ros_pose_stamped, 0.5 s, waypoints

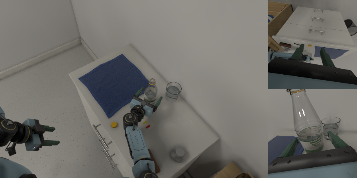R 596 -438 82, 92 -34 -18, -35 -94 1, 100. L 264 -70 173, 34 -44 -83, 79 61 0, 55. Camera 10 -444 1006, 54 9 -83, 18 -98 1
right_pose: {position: {x: 0.5964, y: -0.4377, z: 0.0823}, orientation: {x: 0.755, y: -0.133, z: 0.631, w: 0.117}}
right_gripper: {position: 0.0998}
left_pose: {position: {x: 0.2644, y: -0.0704, z: 0.1730}, orientation: {x: 0.422, y: 0.859, z: -0.128, w: 0.261}}
left_gripper: {position: 0.0549}

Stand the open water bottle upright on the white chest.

right_pose: {position: {x: 0.5097, y: -0.4055, z: 0.1182}, orientation: {x: 0.755, y: -0.133, z: 0.632, w: 0.117}}
left_pose: {position: {x: 0.2639, y: -0.0705, z: 0.1731}, orientation: {x: 0.422, y: 0.859, z: -0.128, w: 0.261}}
